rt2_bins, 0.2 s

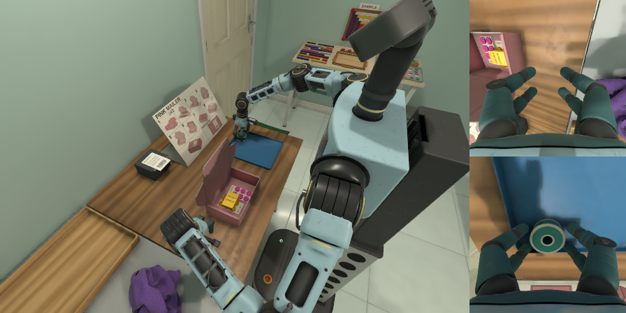R 533 -354 788, -1 0 -100, 0 100 0, 56, tips 19 -36 131, 19 36 131, -19 37 131, -19 -36 131. L 381 294 901, 0 -34 -94, 0 94 -34, 35, tips 19 26 131, 19 -25 131, -19 -26 131, -19 26 131. Base. Camera 142 546 1636, 30 -62 -72, -90 -44 0

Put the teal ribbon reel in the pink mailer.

0 128 128 127 128 128 128 126 128 128 128 128 128 128 128 128 128 128 128 128 128 128 128 128 128 128 175 128 128 128 128 128 128 128 128 128 128 128 128 128 128 128
